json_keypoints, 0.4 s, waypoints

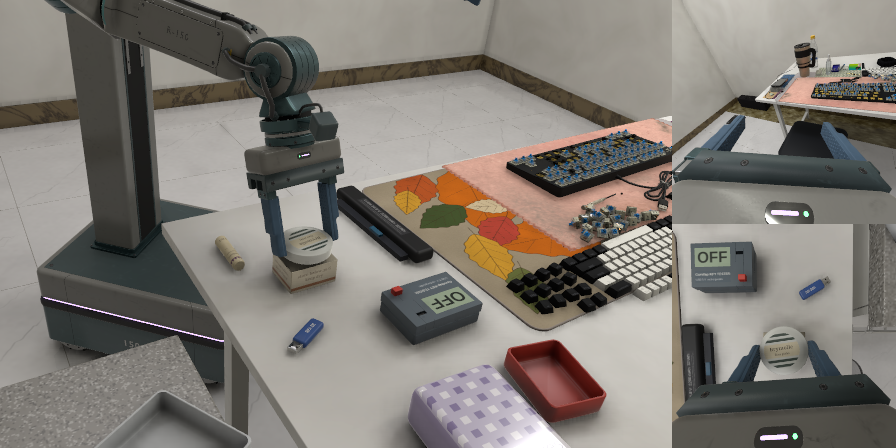R 543 -649 809, 26 -23 -94, -65 -76 0, 66. L 696 246 974, 93 -23 -29, -32 -90 -29, 110. Camera 706 -1291 1241, -16 84 -52, 97 24 8
{"right": {"points": [511.2, -622.0, 921.1, 570.7, -616.3, 808.5, 514.4, -681.7, 808.5]}, "left": {"points": [584.5, 274.0, 1009.1, 675.0, 187.3, 955.0, 716.4, 304.6, 992.8]}}

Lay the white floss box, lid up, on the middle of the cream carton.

{"right": {"points": [510.8, -622.0, 917.2, 568.8, -618.3, 804.6, 515.6, -680.0, 804.6]}, "left": {"points": [584.4, 273.9, 1008.9, 675.0, 187.3, 955.0, 716.4, 304.6, 992.8]}}
